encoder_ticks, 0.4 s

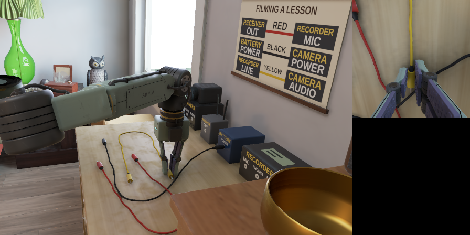R joints 87 107 -83 110 109 -91 128, 618 -227 822, -1 -1 -100, 97 -24 -1, 11. Torso joints 522. Base. Camera 245 -853 1241, 49 80 -35, 86 -51 5
3041,3270,1106,3298,3284,1011,3504,11,522,0,0,2048

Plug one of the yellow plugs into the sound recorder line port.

3038,3273,1122,3267,3290,988,3445,0,522,0,0,2048
